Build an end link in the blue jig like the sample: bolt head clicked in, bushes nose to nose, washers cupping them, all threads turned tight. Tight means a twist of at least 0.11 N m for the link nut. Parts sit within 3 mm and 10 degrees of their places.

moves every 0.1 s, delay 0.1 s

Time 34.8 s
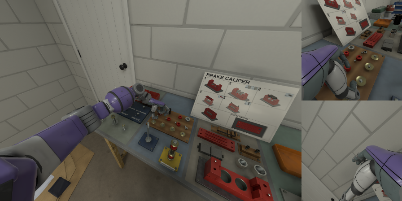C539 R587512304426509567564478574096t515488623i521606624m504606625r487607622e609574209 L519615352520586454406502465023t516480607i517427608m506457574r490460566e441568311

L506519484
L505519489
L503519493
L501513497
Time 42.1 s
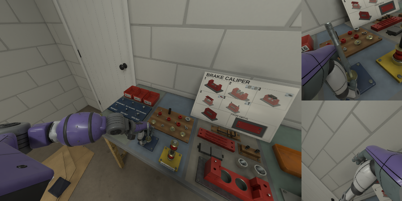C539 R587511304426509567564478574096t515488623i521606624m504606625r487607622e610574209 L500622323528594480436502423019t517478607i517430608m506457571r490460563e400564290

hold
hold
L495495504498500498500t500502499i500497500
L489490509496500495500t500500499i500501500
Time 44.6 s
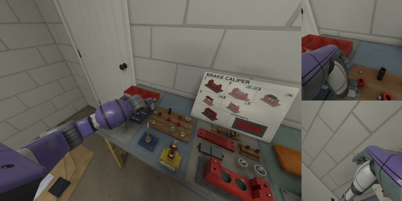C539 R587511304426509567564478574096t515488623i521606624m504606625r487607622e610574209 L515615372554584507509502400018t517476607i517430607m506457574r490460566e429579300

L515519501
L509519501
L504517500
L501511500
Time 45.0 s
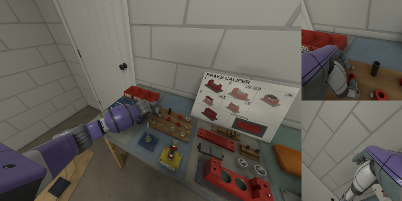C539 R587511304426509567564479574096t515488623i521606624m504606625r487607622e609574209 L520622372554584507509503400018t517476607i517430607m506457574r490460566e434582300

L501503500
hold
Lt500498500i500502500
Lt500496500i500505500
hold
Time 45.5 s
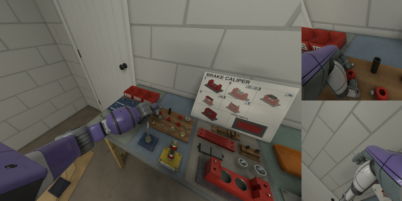C539 R587511304426509567564478574096t515488623i521606624m504606625r487607622e610574209 L520625372554584507509503400017t517475607i517431607m506457574r490460566e435583299

Lt501497500i501505500
Lt501498500i501505500
Lt501498500i501505500
Lt500501499i500501499
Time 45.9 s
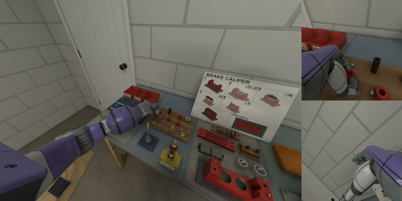C539 R587511304426509567564478574096t515488623i521606624m504606625r487607622e610574209 L520625372554584507509503400011t518472607i518436608m506457574r490460566e435583299

Lt499499499i500501499m500500498r500500498
Lm500500497r500500497
Lt500496499i500503499m500500497r500500497
Lm500500497r500500497
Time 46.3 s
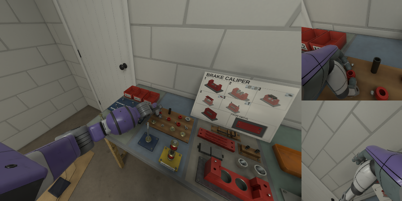C539 R587511304426509567564479574096t515488623i521606624m504606625r487607622e610574209 L520625372554584507509503400011t517472607i518437608m506457571r490460564e435583299

Lm500500497r500500497
Lm500500497r500499498
L500499500t500497498i501505498r500499498
L500492500t500496498m500499498r500499498
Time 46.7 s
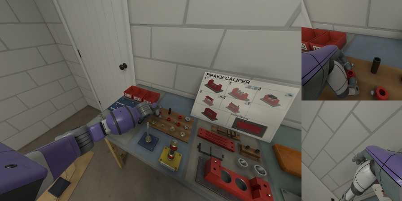C539 R587511304426509567564478574096t515488623i521606624m504606625r487607622e610574209 L520625372554584507509503400010t518472607i518436608m506457568r490459560e435583299

L499483499t500497498m500499498r500499498e494492505
L496474492500504500500t499499499i500503499
L491470483500509501500m500500501r500500501
L487470476500513500500
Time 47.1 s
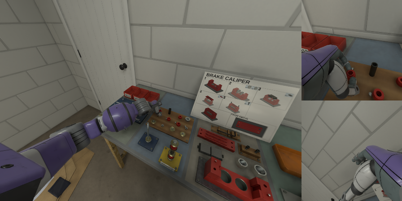C539 R587511304426509567564478574096t515488623i521606624m504606625r487607622e609574209 L519617370554584505505503400011t518472607i518436608m506456566r490458558e432580300

L483472470500516500500t500498499i501504499
L482475467499517500500t500497498
L482476467499518500500i501505498m500500499r500500499
L482476466500518500500t500497498m500500498
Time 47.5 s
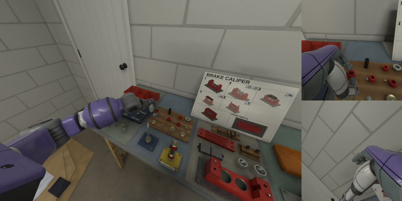C539 R587511304426509567564478574096t515488623i521606624m504606625r487607622e610574209 L512605356554584493483503402010t518471607i518437608m506456567r490458560e417572299

L482476467500518500500t500496498m500500497r500499498e467470492
L482476466499518499500r500499498e469468491
L482476467499518499500m500499498r500499498
L482475467499518500500i501506497
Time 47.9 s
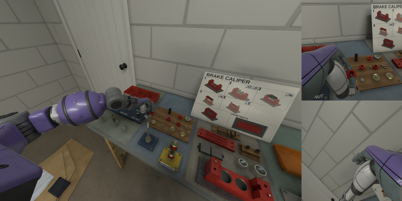C539 R587511304426509567564479574096t515488623i521606624m504606625r487607622e610574209 L503595341550584480458503409010t518471607i518437608m506456564r490457557e403560295

L483476468499517500500
L486480473500514500500
L490485481500511500500
L495492490
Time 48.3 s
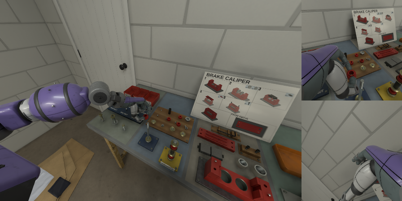C539 R587511304426509567564478574096t515488623i521606624m504606625r487607622e610574209 L496586329544584469439503421010t518471607i518437608m506455563r490457556e394549290

L498497497t499498499i501505498
Lt499499499i501504498m500501501r500500501
Li500503498m500501502r500501502
L501500500500501500500m500501503r500501503
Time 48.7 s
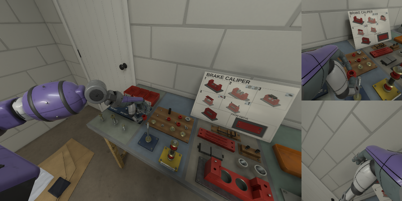C539 R587511304426509567564479574096t515488623i521606624m504606625r487607622e610574209 L495584327543584468437503423010t518471607i518437608m506455564r490457557e392547289

L504501496501501501500m500500503
L508502493502500502500
L509503491502500503500
L508503492502500504500
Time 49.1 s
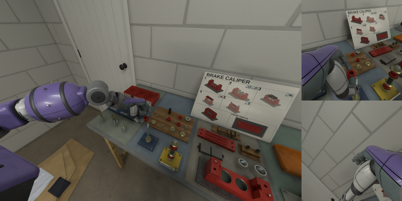C539 R587511304426509567564478574096t515488623i521606624m504606625r487607622e610574209 L497585325541586469436503423010t518471607i518437608m506456567r490458559e393548290

L505504495
L503504498
L501505499
L500505500
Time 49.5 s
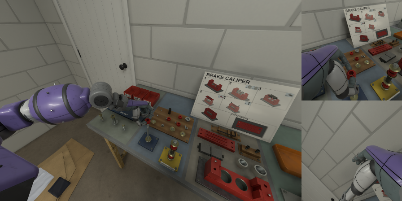C539 R587511304426509567564478574096t515488623i521606624m504606625r487607622e610574209 L499587323539587470436502423010t518471607i518437608m506456567r490458559e395550291

hold
L500501500
hold
hold
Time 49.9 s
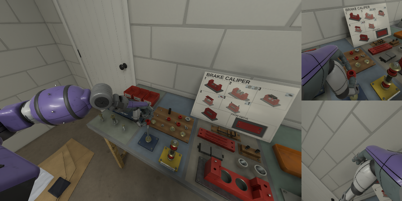C539 R587511304426509567564478574096t515488623i521606624m504606625r487607622e610574209 L499588323539587470436502423010t518471607i518437608m506456567r490458559e395550291

L500511500
L500524500
L500532500
L500535501
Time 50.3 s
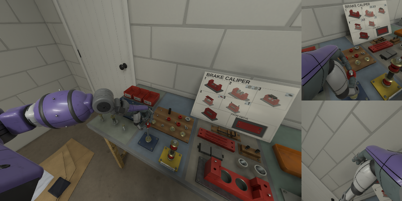C539 R587511304426509567564479574096t515488623i521606624m504606625r487607622e610574209 L499595323539587470436502423010t518471607i518437608m506456567r490458559e395552290

L500536501
L499537500
L500537500
L500534500
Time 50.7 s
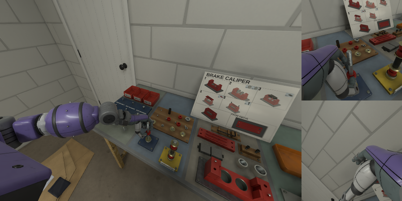C539 R587511304426509567564479574096t515488623i521606624m504606625r487607622e610574209 L499610323539587470436502423010t518471607i518437608m506456567r490458559e396558289

L500525500e504507499
L500517500t499500499m500500501r500500501
L500508500t499500500i500501500m500500501r500500501
Lt500501500i500499500m500500499r500500499
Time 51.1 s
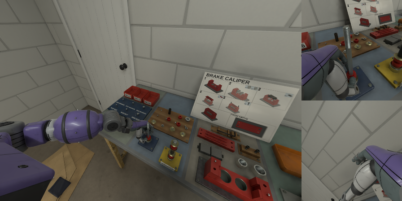C539 R587512304426509567564478574096t515488623i521606624m504606625r487607622e609574210 L500621324539587470436502423010t517471606i518437608m506456568r490458560e398562289

Lt500501500i500498500m500500499r500500499
Lt500502500i500497500
Lt500503500i500497500m500500501r500500501
Li499497500m500501504r500501503
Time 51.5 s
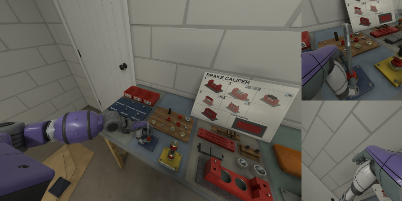C539 R587512304426509567564479574096t515488623i521606624m504606625r487607622e609574209 L499621323539587470436502423013t517473607i518434608m506456567r490458559e398563289

Lm500501505r500501505
Lm500500505r500501505
hold
Lm500500502
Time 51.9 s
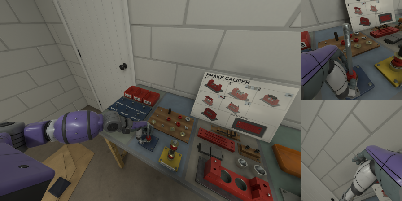C539 R587512304426509567564478574096t515488623i521606624m504606625r487607622e609574209 L499621323539587470436502423016t517475607i517432608m506456572r490459565e398563289

hold
Lm500500501r500500501
L499499501t500501500i500499500
L493494506
L488488513i500499500
L492485524501501500500i500499500
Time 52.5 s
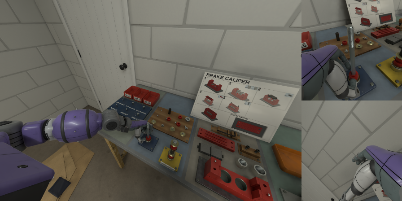C539 R587512304426509567564479574096t515488623i521606624m504606625r487607622e609574209 L497619325539587470436502423017t517476607i517431608m506456574r490459566e398562289

L503487534501503501500
L520491538502504502500
L533496539503505503500
L539499539503505504500
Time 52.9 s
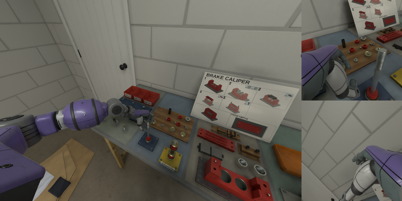C539 R587512304426509567564479574096t515488623i521606624m504606625r487607622e610574209 L502614339536589470432503426018t517476607i517430608m506456574r490459566e403562294

L541499539504505504500
L540499538504505503500e551503528
L538499537504505503500
L532499532504504503500
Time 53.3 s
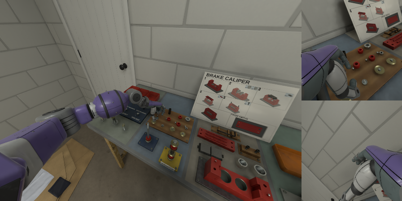C539 R587512304426509567564479574096t515488623i521606624m504606625r487607622e609574209 L519614356529591472426502433018t517476607i517430608m506456574r490459566e425566307

L523500523503503503500
L513500513
hold
hold
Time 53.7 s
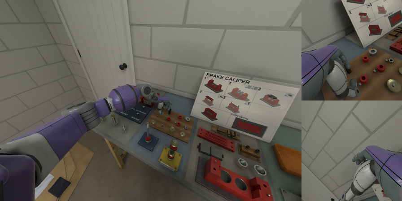C539 R587512304426509567564478574096t515488623i521606624m504606625r487607622e609574209 L528614364525593473423502436018t517476607i517430608m506456574r490459566e441565313

hold
hold
hold
L505507494
L510514488501500500500
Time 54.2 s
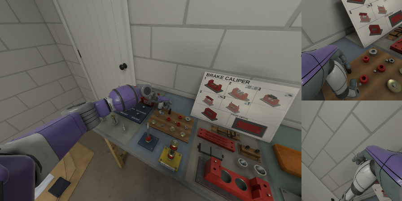C539 R587512304426509567564479574096t515488623i521606624m504606625r487607622e609574209 L528614364525593474424502435018t517476607i517430608m506456574r490459566e441565313

L512520487
L510520489
L507520492
L503517497
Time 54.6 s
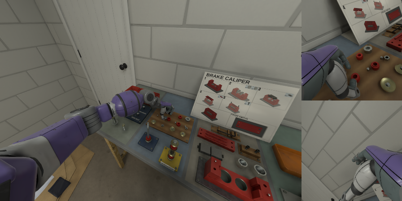C539 R587512304426509567564479574096t515488623i521606624m504606625r487607622e609574209 L532621359525593474424503435018t517476607i517430608m506456574r490459566e443569311

L500510499
hold
L500500500
Lt500497500i500503500
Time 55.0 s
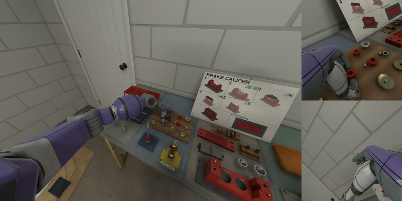C539 R587511304426509567564478574096t515488623i521606624m504606625r487607622e610574209 L533626358525593475424503435018t517476607i517430608m506456574r490459566e444571310

Lt500495500i500505500
Li500505500
Li501505500
Li501505500
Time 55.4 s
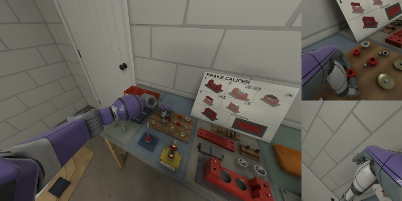C539 R587512304426509567564478574096t515488623i521606624m504606625r487607622e609574209 L533626358525593475424503435011t517472607i517434608m506456574r490459566e444571310

Lt500502499i500501499
Lt500500498i500502498m500500498r500500498
Lm500500497r500500497
Lt500497499i500503499m500500497r500500497
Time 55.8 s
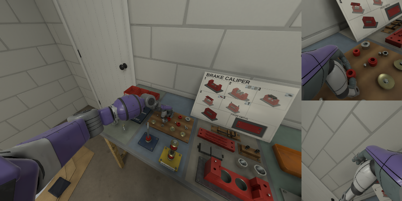C539 R587512304426509567564479574096t515488623i521606624m504606625r487607622e609574209 L533626358525593475424503435011t517473606i518437607m506456573r490459565e444571310

Lm500500497r500500497
Lm500500497r500500497
Lm500500497r500500497
Lm500500497r500499498
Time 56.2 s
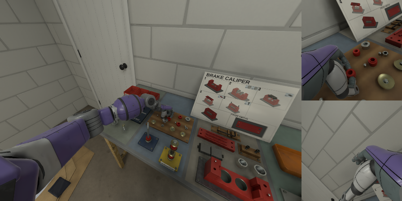C539 R587512304426509567564479574096t515488623i521606624m504606625r487607622e609574209 L533626358525593475424503435010t517471606i518436608m506456569r490459561e444571310

L500499500t501498500i501504499r500499498
L500492500t501497499i501505498m500500497r500499498
L500482500i501506498r500499498
L499468499t500496499m500499498r500499498
